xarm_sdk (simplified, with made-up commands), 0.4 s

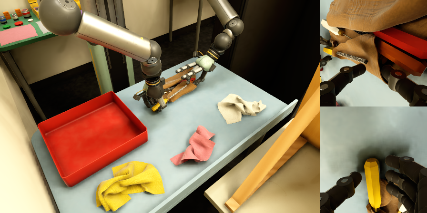R 396 -46 26, -5 10 -99, -99 -9 5, 34, tips 0 -27 145, 23 25 147, 0 25 147, -23 25 147. L 384 175 41, -9 -66 -74, 10 74 -67, 22, tips 0 20 145, 23 -102 129, 0 -19 147, -23 -100 132. Base. Camera 974 -440 714, -58 41 -70, 60 80 -2
right.set_servo_cartesian([395.6, -46.3, 26.3, 177.4, 6.0, -85.1])
right.set_gripper_position(228)
right.move_thumb(0.0, -26.5, 145.0)
right.move_index(23.0, 25.0, 146.6)
right.move_middle(0.0, 25.0, 146.7)
right.move_ring(-23.0, 25.0, 146.7)
left.set_servo_cartesian([384.4, 174.6, 41.3, -138.0, 0.1, 172.4])
left.set_gripper_position(145)
left.move_thumb(0.0, 20.4, 145.0)
left.move_index(23.0, -102.2, 129.3)
left.move_middle(0.0, -18.9, 146.6)
left.move_ring(-23.0, -99.9, 131.6)
base.move(0.0, 0.0, 0.0)

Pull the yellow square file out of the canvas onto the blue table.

right.set_servo_cartesian([396.4, -46.6, 23.6, 177.5, 6.0, -85.1])
right.set_gripper_position(229)
right.move_thumb(0.0, -26.5, 145.1)
right.move_index(23.0, 25.3, 146.7)
right.move_middle(0.0, 25.3, 146.8)
right.move_ring(-23.0, 25.4, 146.8)
left.set_servo_cartesian([383.1, 170.5, 41.4, -137.9, 0.1, 172.4])
left.set_gripper_position(153)
left.move_thumb(0.0, 20.6, 145.0)
left.move_index(23.0, -101.8, 129.5)
left.move_middle(0.0, -19.2, 146.8)
left.move_ring(-23.0, -103.8, 127.7)
base.move(0.0, 0.1, 0.0)
